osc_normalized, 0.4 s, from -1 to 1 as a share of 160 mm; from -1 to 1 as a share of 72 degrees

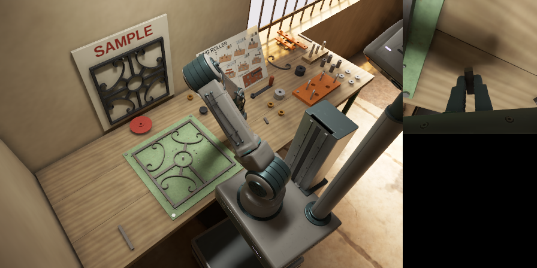R -118 -356 69, -12 15 -98, -78 -62 0, 11. Base. Camera 481 274 1134, -33 -52 -79, -85 53 0

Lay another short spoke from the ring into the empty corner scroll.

[0.652, -0.133, 0.001, 0.020, 0.017, 0.057, 1.00, 0.000, 0.000, 0.000]
